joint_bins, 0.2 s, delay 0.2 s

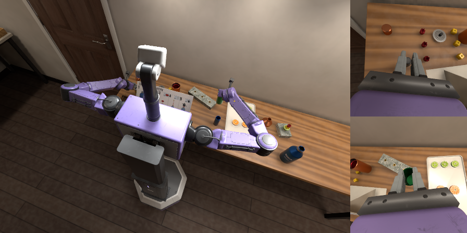R joints 122 86 55 129 47 58 25, 525 -299 265, 67 15 -72, 23 -97 1, 23. L joints 94 93 55 118 40 26 30, 493 388 106, 67 -16 -72, -24 -97 0, 17. Torso joints 834. Base. Camera -336 -223 1204, 51 15 -85, 33 -94 3

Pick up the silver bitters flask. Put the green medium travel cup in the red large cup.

111 100 139 112 152 109 112 71 128 128 128 128 128 128 128 26 128 128 128 128
